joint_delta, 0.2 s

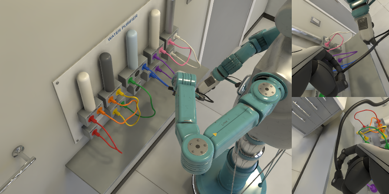R joints 35 11 -78 115 12 -79 14, 299 75 1024, 25 -14 -96, 38 92 -4, 0, tips 19 35 106, 24 51 109, 7 45 62. L joints 93 84 -96 139 78 -48 -10, 348 245 1193, 23 11 -97, -43 90 0, 0, tips 18 -38 107, 19 -53 109, 7 -45 62. Torso joints 503. Base. Camera -45 963 2273, 35 -47 -81, -80 -60 0

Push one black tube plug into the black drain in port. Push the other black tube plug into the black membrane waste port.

R501494499495498498500500t499508497i496492494m500500500 L499507499497507504488500t500493497i501506496m500501500 B500505500
